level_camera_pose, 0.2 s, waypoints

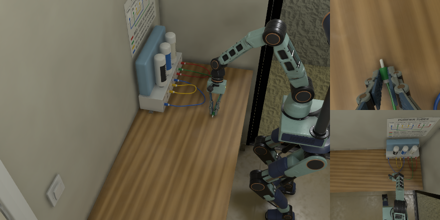R 187 1447 1415, -9 96 -28, -96 0 29, 14. Base. Camera 1472, -4 71 70, 100 6 0
R547862604491596472404500529014 B500500500

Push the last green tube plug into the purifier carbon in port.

R545855605490596473406500534000
